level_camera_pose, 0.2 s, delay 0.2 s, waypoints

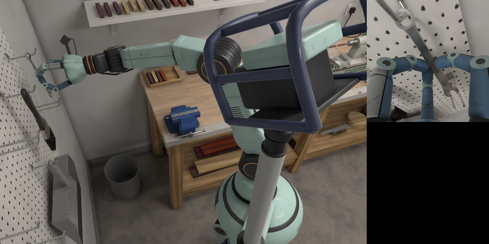R -446 554 719, -96 10 -26, -5 85 52, 8, tips 0 -7 132, 17 11 132, -7 4 131. Camera 1935, 1 72 69, 100 -1 0
R389638430404510474495585552008t500500500i500500500m500500500

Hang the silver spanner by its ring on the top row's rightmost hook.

R387638429404507474492585551000t500502499i496497497m503499498
